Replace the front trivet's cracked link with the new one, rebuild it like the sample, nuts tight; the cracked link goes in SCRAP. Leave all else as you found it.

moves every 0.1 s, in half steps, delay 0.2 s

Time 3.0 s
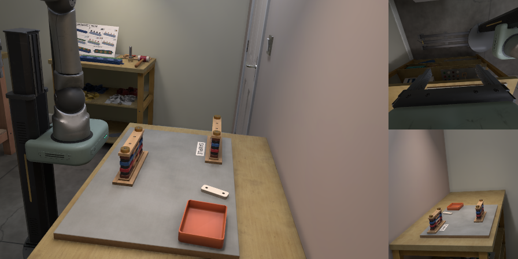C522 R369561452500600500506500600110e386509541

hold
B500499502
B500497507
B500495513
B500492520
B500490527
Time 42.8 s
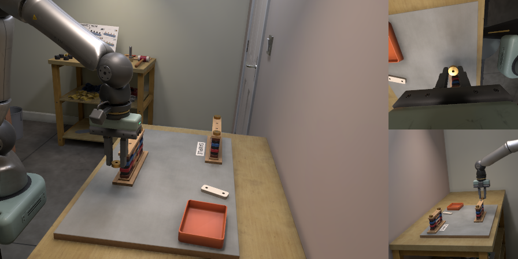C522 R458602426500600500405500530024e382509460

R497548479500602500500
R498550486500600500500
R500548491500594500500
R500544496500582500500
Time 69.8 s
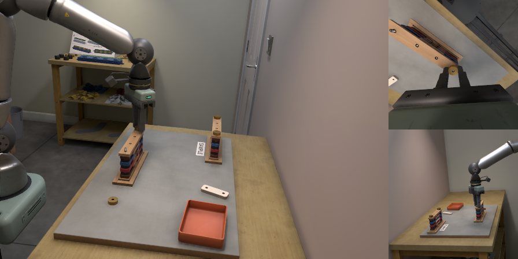C522 R463598484500600500425500566023e379509467

R500500500500394500500
R500500500500396500500
R501500498500396500500
R501500498500396500500
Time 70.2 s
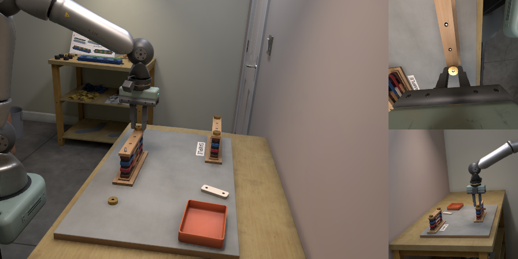C522 R463598484500600500400500492023e380509467

R500500500500396500500
R500500500500396500500
R500500500500396500500
R500500500500396500500
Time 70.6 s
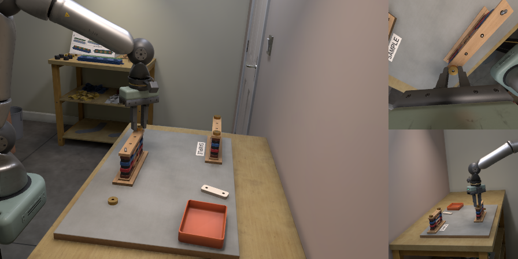C522 R463598484500600500436500423023e380509467

R500500500500404500500
R500500500500440500500
hold
hold
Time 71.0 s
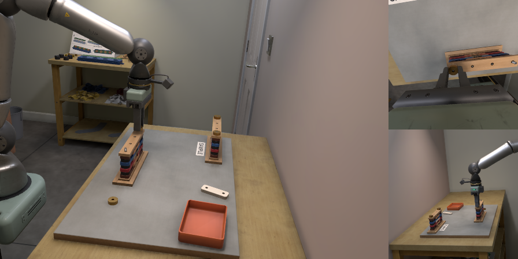C522 R463598484500600500497500400023e380509466

R500500500500500500500
hold
R500500500500500500508
hold
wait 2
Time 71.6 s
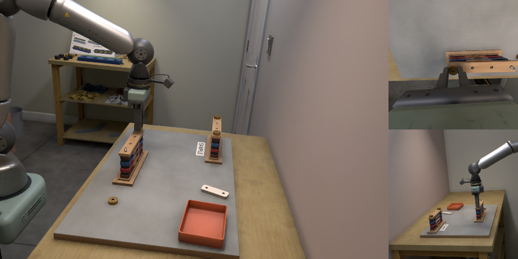C522 R463598484500600500498500400031e380509466

R500500500500508500500
R500500500500544500500
R500500500500584500500
R500500500500602500500
